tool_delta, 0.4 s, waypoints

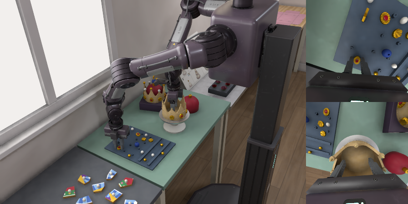R 66 846 1254, 0 100 0, 21 0 98, 71. L -214 944 1089, 0 100 0, 96 0 -27, 21. Base. Camera 966, -3 54 84, 100 5 0

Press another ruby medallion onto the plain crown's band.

L521520476489514509498 B500500500
